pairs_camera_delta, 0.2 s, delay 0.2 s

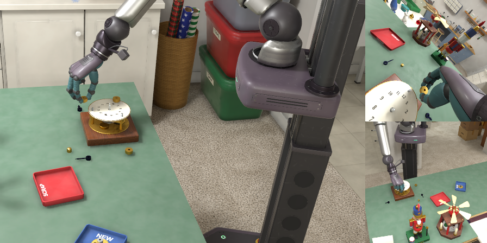R -306 -76 1669, -10 84 53, -84 22 -50, 14, tips 15 31 124, 23 60 126, 6 61 125, -10 43 56, -22 42 51. Base. Camera 977, 11 -84 -54

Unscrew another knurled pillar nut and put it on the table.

position x=-22 y=-1 z=+17 rotation rx=-4.2 ry=+34.7 rz=+22.5 grip=-13 thumb thumb_x=+2 thumb_y=+17 thumb_z=-5 index index_x=-2 index_y=-9 index_z=-3 middle middle_x=+0 middle_y=-8 middle_z=-4 ring ring_x=+0 ring_y=+0 ring_z=+0 little little_x=+1 little_y=+0 little_z=+0
